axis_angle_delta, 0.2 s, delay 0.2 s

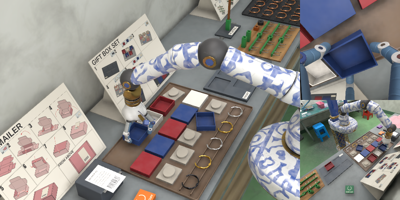R 657 98 42, 1 -1 -100, 87 50 0, 81, tips 0 -49 146, 42 24 146, -42 24 146. Base. Camera -47 1073 1172, 42 -65 -63, -86 -50 -6

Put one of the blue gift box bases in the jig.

position: -1.6 -3.3 3.5; rotation: -0.10 0.99 -0.03 0.1; gripper: 6.7; thumb: 0.0 0.9 -0.1; index: -1.0 -0.5 -0.1; middle: 1.0 -0.6 -0.1
base: 0.0 0.0 0.0
